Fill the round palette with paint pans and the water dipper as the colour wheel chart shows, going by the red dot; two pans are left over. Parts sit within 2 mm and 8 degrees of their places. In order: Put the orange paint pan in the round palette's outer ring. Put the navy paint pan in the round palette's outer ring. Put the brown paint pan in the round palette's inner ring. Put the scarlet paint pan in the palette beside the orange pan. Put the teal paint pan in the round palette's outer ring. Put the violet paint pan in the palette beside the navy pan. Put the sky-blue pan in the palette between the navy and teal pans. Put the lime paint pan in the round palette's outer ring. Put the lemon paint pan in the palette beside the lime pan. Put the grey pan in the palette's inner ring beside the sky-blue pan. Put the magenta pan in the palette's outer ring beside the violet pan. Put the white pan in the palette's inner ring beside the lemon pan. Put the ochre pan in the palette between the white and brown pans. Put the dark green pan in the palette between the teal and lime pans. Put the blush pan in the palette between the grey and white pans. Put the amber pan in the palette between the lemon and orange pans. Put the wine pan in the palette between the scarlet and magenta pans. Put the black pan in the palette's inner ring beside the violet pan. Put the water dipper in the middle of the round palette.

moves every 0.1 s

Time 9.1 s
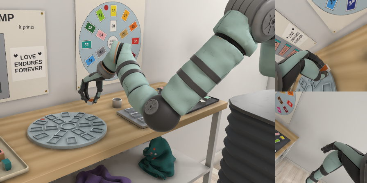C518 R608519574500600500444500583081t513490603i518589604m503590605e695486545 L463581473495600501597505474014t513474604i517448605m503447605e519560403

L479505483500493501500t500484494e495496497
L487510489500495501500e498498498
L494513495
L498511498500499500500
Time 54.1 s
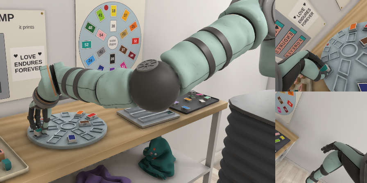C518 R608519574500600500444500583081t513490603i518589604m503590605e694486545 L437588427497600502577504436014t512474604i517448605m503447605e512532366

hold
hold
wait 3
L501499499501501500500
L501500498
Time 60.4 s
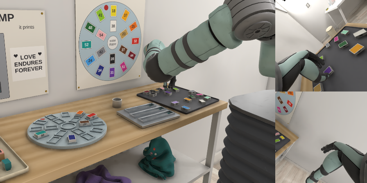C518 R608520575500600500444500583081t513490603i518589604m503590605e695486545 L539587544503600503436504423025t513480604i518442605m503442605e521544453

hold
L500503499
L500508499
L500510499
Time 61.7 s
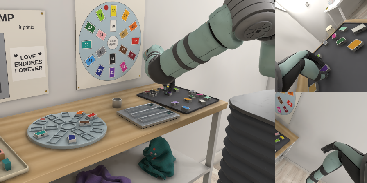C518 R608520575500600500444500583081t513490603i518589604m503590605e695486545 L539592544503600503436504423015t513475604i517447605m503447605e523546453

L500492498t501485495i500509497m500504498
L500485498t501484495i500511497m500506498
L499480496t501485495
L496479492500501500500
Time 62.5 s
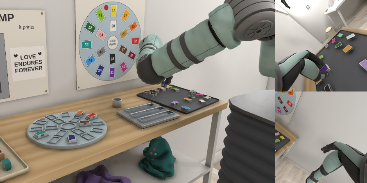C518 R608520575500600500444500583081t513490603i518589604m503590605e695486545 L533581534502600504436504423014t513474604i518448605m503448605e514544445

L479499461
L475500454
L472499448e487502453
L469499443
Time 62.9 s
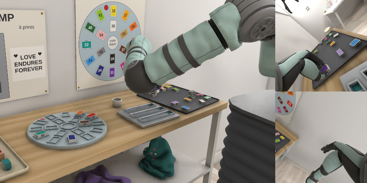C518 R608520575500600500444500583081t513490603i518589604m503590605e695486545 L520581513502600504436505423014t513474604i518448605m503448605e507545426

L467500440
L467500439
L467499439
L467499439e500487451
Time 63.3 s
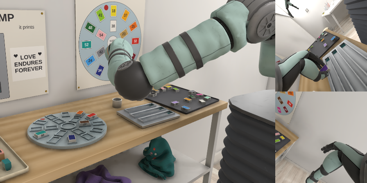C518 R608519574500600500444500583081t513490603i518589604m503590605e695486545 L505581487503600504436505423014t513474604i518448605m503448605e502541401

L467500438e504487454
L467500438
L467499439
L468499440
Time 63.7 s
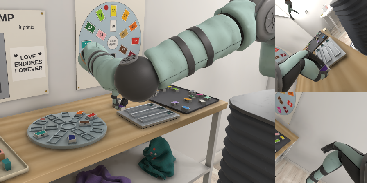C518 R608519574500600500444500583081t513490603i518589604m503590605e695486545 L489581461503600504436505424014t513474604i518448605m503448605e504534381

L469499444
L472499449
L476499455
L480500462
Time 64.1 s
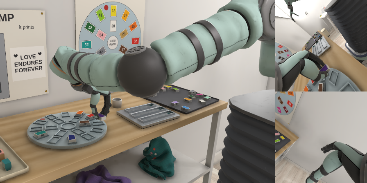C518 R608519574500600500444500583081t513490603i518589604m503590605e695486545 L476581440503600504436505424014t513474604i518448605m503448605e506528371

L483500468
L488502475
L491505482
L495510488
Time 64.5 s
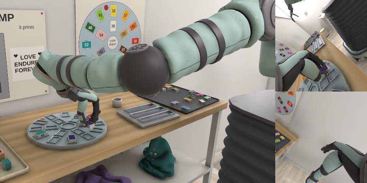C518 R608519574500600500444500583081t513490603i518589604m503590605e694486545 L470583431503600504436505424014t513474604i518448605m503448605e507526369

L498513494
L500511497
L501506499
L501502500
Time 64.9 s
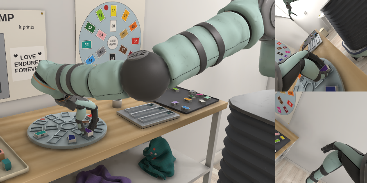C518 R607520574500600500444500583081t513490603i518589604m503590605e694486545 L470588430503600503436505424014t513474604i518448605m503448605e508529370

hold
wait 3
L501498500
L502498501
hold
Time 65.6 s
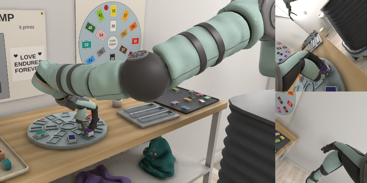C518 R608519574500600500444500583081t513490603i518589604m503590605e694486545 L470588430503600503436504424014t513474604i518448605m503448605e508529370

hold
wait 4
L501499499500501500500
L501501499
L501502499500501500500
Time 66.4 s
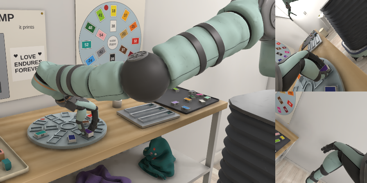C518 R608519574500600500444500583081t513490603i518589604m503590605e694486545 L470589430503600503435505424014t513474604i518448605m503448605e508530370

L501503499
L501503499
L501502500
L501501500
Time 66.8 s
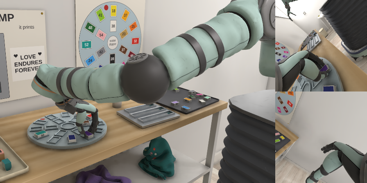C518 R608519574500600500444500583081t513490603i518589604m503590605e694486545 L470590430503600503435505425014t513474604i518448605m503448605e508531371

hold
hold
hold
L501499499t500492498i500505498m500503499
Lt500499500i500500501m500500501
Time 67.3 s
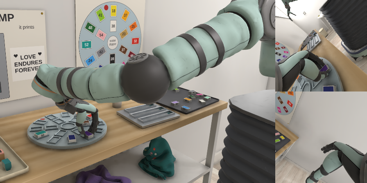C518 R608520574500600500444500583081t513490603i518589604m503590605e694486546 L470590430503600503435505425015t513475604i518448605m503448605e508531371

Lt500501500i500499500m500499500
Lt500501500i500499500m500498500
Lt500502500i500498500m500497500
L501498500t500502500i500497500m500497500
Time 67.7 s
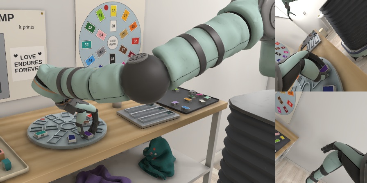C518 R608520574500600500444500583081t513490603i518589604m503590605e694486545 L470590430503600503435505425019t513477604i518446606m503446605e508531371

L501496500t500503499m500496500
L501492500t500502500i500497500m500497500
L503487501
L506483503
